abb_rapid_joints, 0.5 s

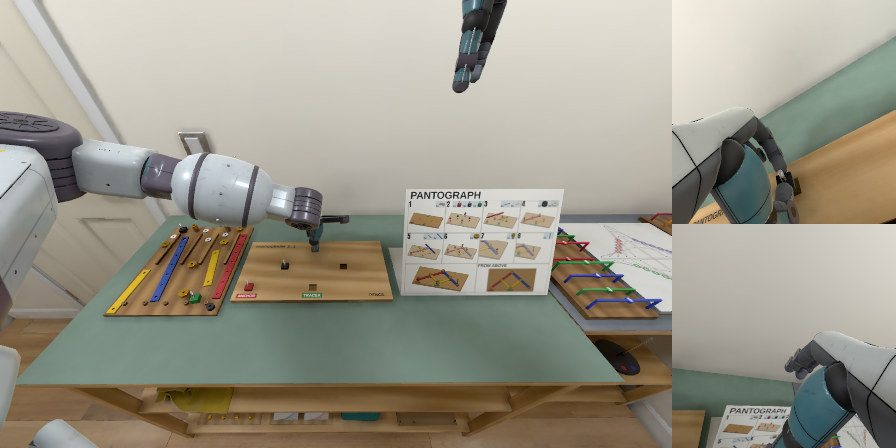R joints 138 29 -74 101 77 -105 74, 689 -14 528, 0 0 -100, 99 -11 0, 119, tips 21 -14 152, 30 130 154, 6 130 155. L joints 124 56 -118 118 45 -73 101, 694 287 40, -2 2 -100, -89 -45 1, 7, tips 25 -37 134, 28 -73 136, 9 -56 78. Torso joints 452. Base. Camera 210 30 570, 72 27 -63, 35 -94 0
T_ROB_R: MoveAbsJ [137.9,29.2,-73.8,101.3,77.4,-104.7,73.8], vmax, fine, tool0;
T_ROB_R: g_MoveTo 119.0;
T_ROB_R: Set_thumb [21.3,-13.6,151.9];
T_ROB_R: Set_index [29.9,129.6,153.6];
T_ROB_R: Set_middle [5.8,130.3,154.5];
T_ROB_L: MoveAbsJ [123.8,56.5,-118.3,117.8,45.2,-73.3,100.9], vmax, fine, tool0;
T_ROB_L: g_MoveTo 6.7;
T_ROB_L: Set_thumb [24.8,-37.2,133.7];
T_ROB_L: Set_index [28.1,-73.0,136.4];
T_ROB_L: Set_middle [8.7,-55.7,78.1];
Set_torso [452.2];
Set_base [0.0,0.0,0.0];

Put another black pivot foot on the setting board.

T_ROB_R: MoveAbsJ [137.8,29.3,-73.8,101.3,77.4,-104.7,73.7], vmax, fine, tool0;
T_ROB_R: Set_thumb [21.2,-13.5,151.9];
T_ROB_R: Set_index [30.0,129.5,153.6];
T_ROB_L: MoveAbsJ [121.3,61.3,-116.6,119.5,40.8,-65.2,104.4], vmax, fine, tool0;
T_ROB_L: g_MoveTo 0.0;
T_ROB_L: Set_thumb [27.0,-52.1,126.8];
T_ROB_L: Set_index [29.8,-58.7,128.4];
T_ROB_L: Set_middle [8.7,-55.7,78.0];
Set_base [-0.1,0.0,0.0];
